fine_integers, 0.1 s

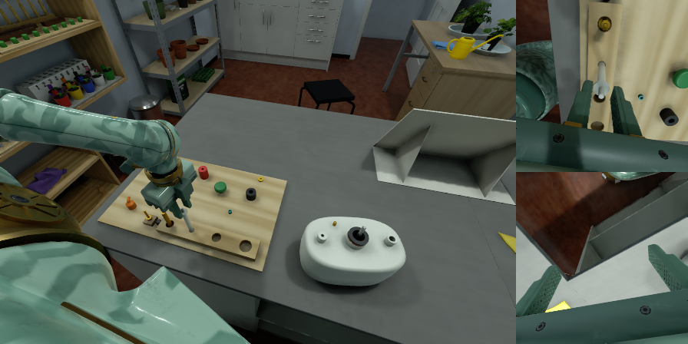R 305 -290 189, 0 0 -100, 0 100 0, 110. L 281 370 139, 0 0 -100, 99 16 0, 24. Base. Head 35 47. Camera 141 45 598, 56 39 -74, 57 -82 0
30506,-28957,18878,8,-31405,6,11000,28104,37038,13878,-20357,-23915,29,2384,0,0,0,6096,8264

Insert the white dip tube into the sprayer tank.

30514,-28952,18874,8,-31407,6,11000,28125,37038,13826,-20360,-23917,22,0,-1,3,0,6101,8254
